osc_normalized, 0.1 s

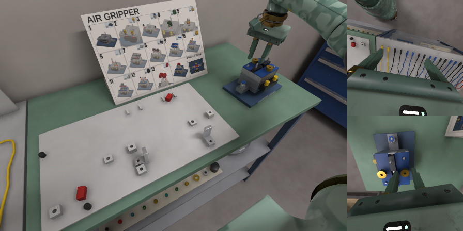R 516 -579 985, 2 1 -100, 96 28 2, 34. L 268 411 1123, 0 0 -100, 0 100 0, 110. Base. Head -29 49. Camera 157 -37 1317, 58 -32 -75, -48 -88 0

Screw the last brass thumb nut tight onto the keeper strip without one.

[-0.003, -0.001, 0.001, -0.008, -0.003, 0.314, 0.39, 0.000, 0.000, 0.000, 0.000, 0.000, 0.000, -1.00, 0.000, 0.000, 0.000, 0.000, 0.000]
